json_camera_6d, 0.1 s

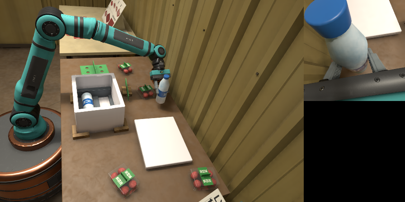R 62 -57 1126, 14 99 -5, -94 12 -33, 56. Base. Camera 810, 15 -74 -65
{"arm": {"position": [0.062, -0.057, 1.126], "rotation": [0.324, -0.097, -0.941, -0.935, 0.119, -0.334], "gripper": 0.056}, "base": [0.000, 0.000, 0.000]}

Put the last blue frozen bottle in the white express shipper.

{"arm": {"position": [0.056, -0.061, 1.121], "rotation": [0.329, -0.081, -0.941, -0.934, 0.122, -0.336], "gripper": 0.046}, "base": [0.000, 0.000, 0.000]}
